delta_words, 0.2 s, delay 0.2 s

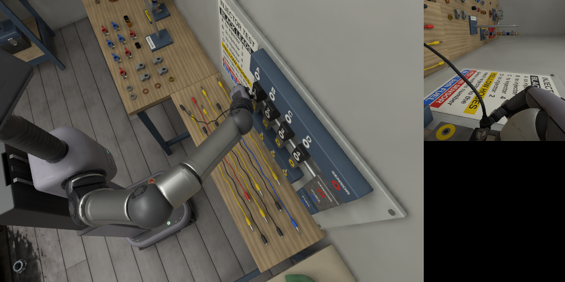R 60 691 435, 52 76 40, -48 -13 87, 1, tips 14 30 104, 13 50 106, 6 38 53, -8 36 47. Base. Camera 1819, -8 92 38, 100 8 0

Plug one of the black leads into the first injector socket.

R right 7 up 1 away 1 tipnear 13 ccw 2 tipright 7 close 1t501529485i505470484m500500501r500500500 B500500500
